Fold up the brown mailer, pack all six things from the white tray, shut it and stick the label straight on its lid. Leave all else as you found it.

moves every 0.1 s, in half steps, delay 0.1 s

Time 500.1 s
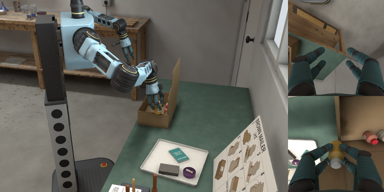C528 R520686576526596491532501595014t519486630i519516630m481517630r481483631e485621512 L474665700526596505475502597052t519534631i519466631m481466631r481534631e395602736

R548580569502492499500
R523598534
R509604512
R502590500500498498500
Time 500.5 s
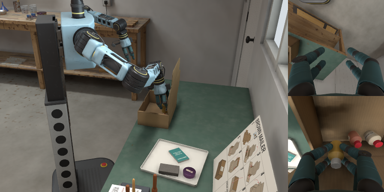C528 R528698588526596492528501596014t519486630i519516630m481517630r481483631e489629523 L474665700526596505475502597052t519534631i519466631m481466631r481534631e394602736

R499572498
R499546496t499507498i501486494m501485494r501516494
Rt499505499i501489496m501488496r501512496
Rt500502500i500496499m500496499r500504499
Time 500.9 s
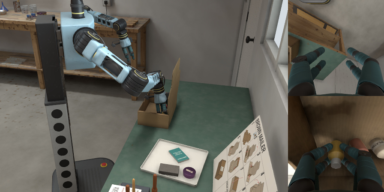C528 R528709588526596492528501596014t519486630i519516630m481517630r481483631e488632525 L474665700526596505475502597052t519534631i519466631m481466631r481534631e394602736

Rt500499500i500501500m500501500r500499500
Rt500497499i500503500m500503500r500497500
Rt500495500i500505500m500505500r500495500
Rt500492500i500508500m500508500r500493500
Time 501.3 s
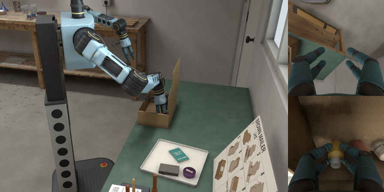C528 R528710588527596492527500596019t519483630i519518631m481520631r481481631e488632525 L474665700526596505475502597052t519534631i519466631m481466631r481534631e394602736

Rt500492501i500508500m500508500r500494500
Rt500495501i500505500m500503500r500497500
Ri500502500
hold
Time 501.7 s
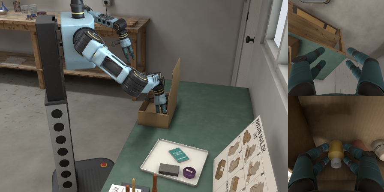C528 R528710588527596492528500596034t519475631i519526631m481526631r481475631e488632525 L474665700526596505475502597052t519534631i519466631m481466631r481534631e394602736

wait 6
R499464498
R497428497t499494500i500506500m500506500r500494500
R492388490t499482500i500518500m500518500r500482500e507454469
R480374479501504502500t500481500i500519500m500519500r500481500e503446460
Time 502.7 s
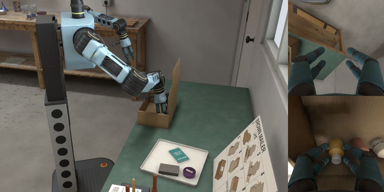C528 R528704588527596492527500596039t519472631i519528631m481528631r481473631e488629522 L474665700526596505475502597052t519534631i519466631m481466631r481534631e394602736

R452392452503514505500r500485500
R424426423506526508500
R402458401506534510500i500503500
R391478388507538512500
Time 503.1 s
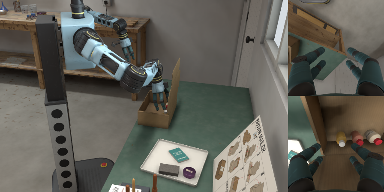C528 R521688580525597493535498594072t519456631i519544631m481544631r481456631e483621510 L474665700526596505475502597052t519534631i519466631m481466631r481534631e394602736

R390488384507540512500
R396494381507540512500
R436504376507542512500
R485516371507542512500
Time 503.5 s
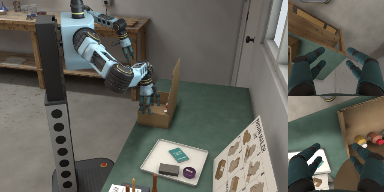C528 R504686562518598493554496584073t519455631i519545631m481545631r481456631e468612495 L474665700526596505475502597052t519534631i519466631m481466631r481534631e394602736

R538526371507542512500
R575532374507540512500
R596536379508540510500
R603536382508538510500
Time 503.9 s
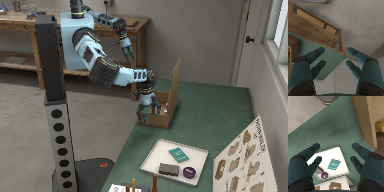C528 R509690543509599494572497570073t519455631i519545631m481545631r481455631e461605491 L474665700526596505475502597052t519534631i519466631m481466631r481534631e395603736

R605536383508538508500
R605536383508538508500
R605538385507538506500
R599536392507534506500e550536532
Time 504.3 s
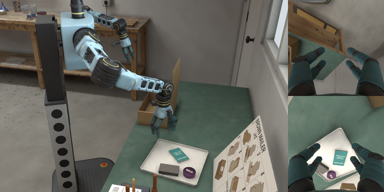C528 R526696524502600498585499553073t519455631i519545631m481545631r481455631e465609493 L474665700526596505475502597052t519534631i519466631m481466631r481534631e394602736

R572526420505524503500
R540512454502514500500
hold
hold
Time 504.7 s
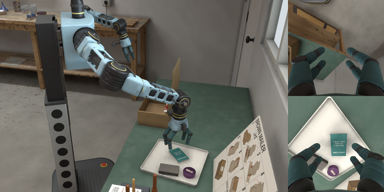C528 R537700512499600501591500542073t519455631i519545631m481545631r481455631e470612496 L475665700526596505475502597052t519534631i519466631m481466631r481534631e394602736

hold
hold
R506528501500496500500
R510554502500494500500
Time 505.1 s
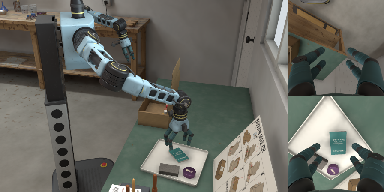C528 R537700512500600500591500541073t519455631i519545631m481545631r481455631e470613497 L474665700526596505475502597052t519534631i519466631m481466631r481534631e395602736

R510566502
R506564501
R502558500498498500500
R500550500
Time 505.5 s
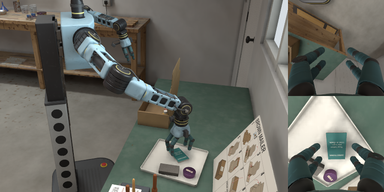C528 R539710512500600500590500543073t519455631i519545631m481545631r481455631e474618500 L475665700526596505475502597052t519534631i519466631m481466631r481534631e395602736

R498534500
R498518500
hold
hold
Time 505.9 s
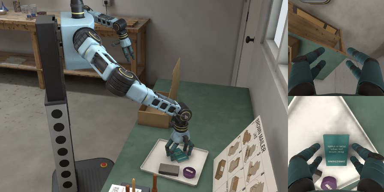C528 R539716512500600500590500544073t519455631i519545631m481545631r481455631e475621502 L474665700526596505475502597052t519534631i519466631m481466631r481534631e394602736

Rt500505500i500495500m500494500r500504500
hold
Rr500504500
Rt500505500i500495500m500495500r500505500
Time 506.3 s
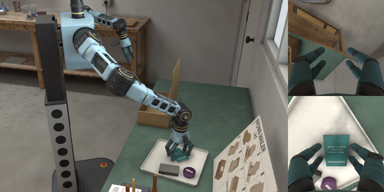C528 R539716512500600500590500544066t519459631i519542631m481540631r481459631e475621502 L474665700526596505475502597052t519534631i519466631m481466631r481534631e395602736

Rt500505500i500495500m500495500
Ri500495500m500495500r500505500
Rt500505500i500495500m500495500r500505500
Rt500505500i500495500m500495500r500505500
Rt500505500i500495500m500495500r500505500
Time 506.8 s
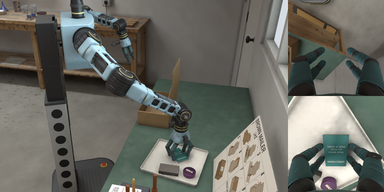C528 R539716512500600500590500544057t519464631i519537631m481536631r481463631e475621502 L474665700526596505475502597052t519534631i519466631m481466631r481534631e395602736

Rt500501500i500499500m500499500r500501500
Rt500504499i500494499m500494499r500506499
Rt500507499i500489499m500489499r500511499
Rt500510499i500485498m500485498r500515498
Rr500514498
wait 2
R496470501
R490440508500498500500
R460424532500488500500
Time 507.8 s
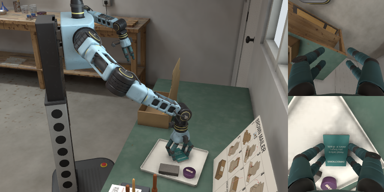C528 R539714512500600500590500544053t519466631i519535631m481534631r481465631e474619501 L475665700526596505475502597052t519534631i519466631m481466631r481534631e395602736

R424426560500478500500
R394438584502470500500
R379444597502466500500
R371450603501464502500
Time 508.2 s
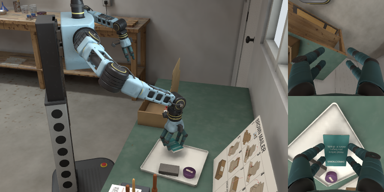C528 R528703521501600499584500554053t519466631i519535631m481534631r481465631e465610493 L474665700526596505475502597052t519534631i519466631m481466631r481534631e395602736

R371452605501462502500
R369454605501462502500
R375454606501462502500
R398460620501462502500
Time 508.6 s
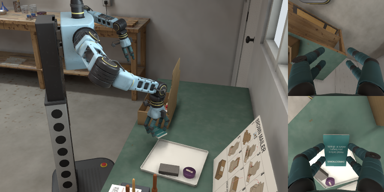C528 R509695537501600499572500570053t519466631i519535631m481534631r481465631e459604490 L474665700526596505475502597052t519534631i519466631m481466631r481534631e395602736

R430468634501460502500
R476482646501460502500e579566547
R515494654501460502500
R541500658500460500500
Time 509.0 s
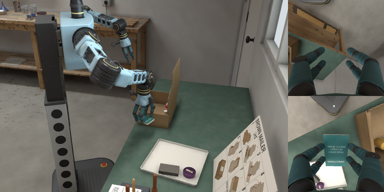C528 R499691558500600500555500583053t519466631i519535631m481534631r481465631e469613496 L474665700526596505475502597052t519534631i519466631m481466631r481534631e395602736

R551506658500462500500
R552514654500462500500
R548528645502464499500
R536556609502472499500
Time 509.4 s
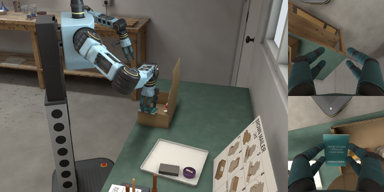C528 R507693583499600499537501593053t519466631i519535631m481534631r481465631e485625514 L475665700526596505475502597052t519534631i519466631m481466631r481534631e395602736

R523582569
R511596533e509538547
R504598511
R500584500
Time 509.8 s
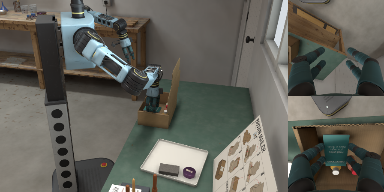C528 R511705595499600499528501596053t519466631i519535631m481534631r481465631e488632525 L474665700526596505475502597052t519534631i519466631m481466631r481534631e394602736

R499566496
R497542495
Rt500506499i500490499m500489499r500510499
R499508498t500502500i500497500m500496500r500503500
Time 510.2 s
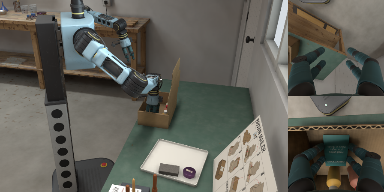C528 R511715595500600500528500596053t519466631i519535631m481534631r481465631e487635526 L474665700526596505475502597052t519534631i519466631m481466631r481534631e394602736

Rt500499500i500501500m500501500r500499500
Rt500497500i500503500m500503500r500497500
Rt500495500i500505500m500505500r500495500
Rt500494500i500505500m500505500r500495500
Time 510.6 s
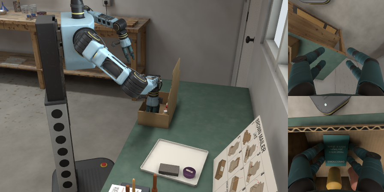C528 R511715595500600500528500596057t519464631i519537631m481536631r481463631e487635526 L474665700526596505475502597052t519534631i519466631m481466631r481534631e394602736

Rt500496500i500503500r500497500
Rm500502500
hold
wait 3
R498462500
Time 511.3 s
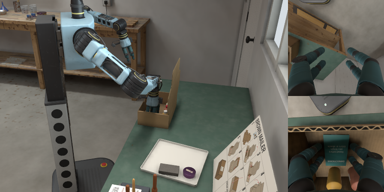C528 R511715595500600500528500596065t519459631i519541631m481540631r481460631e487635526 L474665700526596505475502597052t519534631i519466631m481466631r481534631e394602736

R499422498
R499380498
R494360490i500499500
R483368457498502500500t500504500i500494500m500494500r500506500
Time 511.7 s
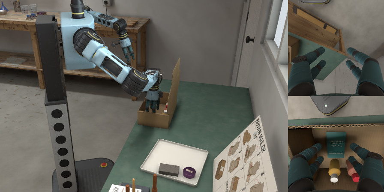C528 R511701594500600501528499596065t519459631i519541631m481540631r481460631e488630523 L474665700526596505475502597052t519534631i519466631m481466631r481534631e394602736

R468392419498504500500t500503500i500498500m500498500r500502500
R454430380497508497500t500504500i500495500m500495500r500505500
R443460357497510497500t500501500i500501500m500501500r500499500
R440480344497510497500m500501500r500499500
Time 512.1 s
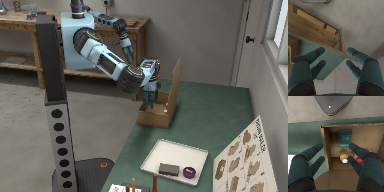C528 R506687579503600500531499595058t519463631i519537631m481537631r481463631e481621507 L474665700526596505475502597052t519534631i519466631m481466631r481534631e394602736

R445490339497510497500t500499500m500501500r500499500
R474500340497510497500i500501500
R510508344497510497500
R546516348497510497500
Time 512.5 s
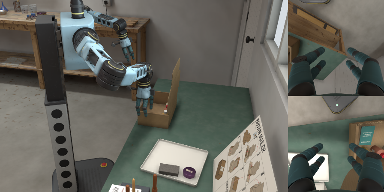C528 R501686555505600499536500593060t519462631i519538631m481538631r481462631e463607492 L474665700526596505475502597052t519534631i519466631m481466631r481534631e394602736

R570520352497510495500
R583522355497510495500
R589524358497510495500
R589524358495510495500
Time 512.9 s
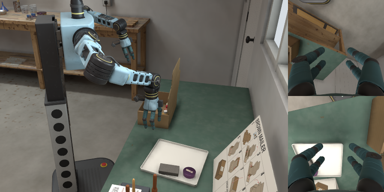C528 R513690532506600497541500591060t519462631i519538631m481538631r481462631e457602489 L474665700526596505475502597052t519534631i519466631m481466631r481534631e395603736

R590524359496510493500
R590524359496510493500
R590524361497510493500
R590526361497510493500
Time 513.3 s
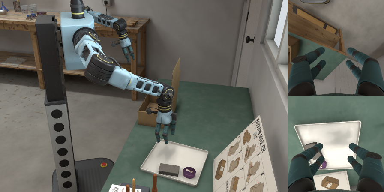C528 R527694510508600496546500589060t519462631i519538631m481538631r481462631e459603490 L474665700526596505475502597052t519534631i519466631m481466631r481534631e395602736

R590526361496510493500
R590526361496510493500e562544533
R586524368495508495500
R563514406495506495500
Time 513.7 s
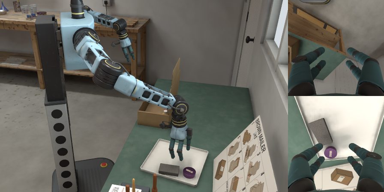C528 R542699488510599495550499586060t519462631i519538631m481538631r481462631e467610494 L474665700526596505475502597052t519534631i519466631m481466631r481534631e394602736

R535506447
hold
hold
hold
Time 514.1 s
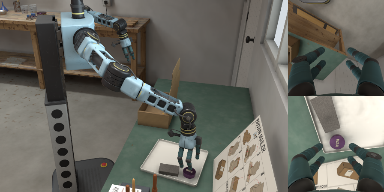C528 R546700481511599493551500586060t519462631i519538631m481538631r481462631e471613497 L474665700526596505475502597052t519534631i519466631m481466631r481534631e394602736

hold
R503526503
R506550501
R504564501
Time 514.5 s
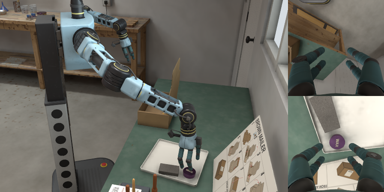C528 R547703481512599493551500586060t519462631i519538631m481538631r481462631e473615499 L474665700526596505475502597052t519534631i519466631m481466631r481534631e394602736

R502562500
R500554502
R498548501
R498534501
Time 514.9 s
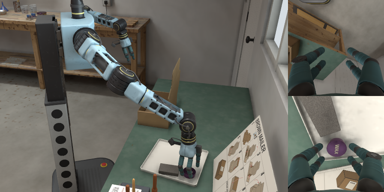C528 R547712481512599493551500586060t519462631i519538631m481538631r481462631e476621503 L474665700526596505475502597052t519534631i519466631m481466631r481534631e394602736

hold
hold
hold
hold
